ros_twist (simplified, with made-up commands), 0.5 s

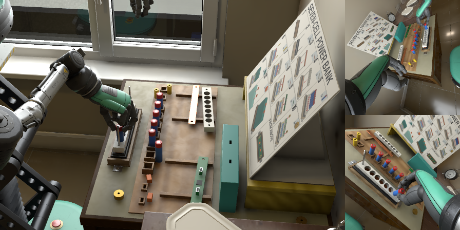R 385 -37 896, 2 -2 -100, 98 20 2, 11, tips 15 33 124, 24 57 125, 6 60 125, -10 43 56, -22 42 50. L 373 360 1022, 0 0 -100, -62 78 0, 13, tips 15 -33 124, 24 -61 126, 6 -61 125, -10 -41 66, -22 -39 59. Base. Camera 626 -1024 1714, -8 79 -61, 99 11 0

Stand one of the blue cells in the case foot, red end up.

right_twist: {linear: {x: 0.005, y: -0.001, z: 0.044}, angular: {x: 0.00, y: 0.00, z: 0.00}}
right_gripper: {position: 0.022}
right_thumb: {thumb_x: 0.000, thumb_y: -0.021, thumb_z: 0.002}
right_index: {index_x: 0.001, index_y: 0.021, index_z: 0.002}
right_middle: {middle_x: 0.000, middle_y: 0.020, middle_z: 0.003}
right_ring: {ring_x: 0.000, ring_y: 0.000, ring_z: 0.000}
right_little: {little_x: 0.000, little_y: 0.000, little_z: 0.000}
left_twist: {linear: {x: 0.000, y: 0.000, z: 0.000}, angular: {x: 0.00, y: 0.00, z: 0.00}}
left_gripper: {position: 0.013}
left_thumb: {thumb_x: 0.000, thumb_y: 0.000, thumb_z: 0.000}
left_index: {index_x: 0.000, index_y: 0.000, index_z: 0.000}
left_middle: {middle_x: 0.000, middle_y: 0.000, middle_z: 0.000}
left_ring: {ring_x: 0.000, ring_y: 0.000, ring_z: 0.000}
left_little: {little_x: 0.000, little_y: 0.000, little_z: 0.000}
cmd_vel: {linear: {x: 0.000, y: 0.000}, angular: {z: 0.000}}
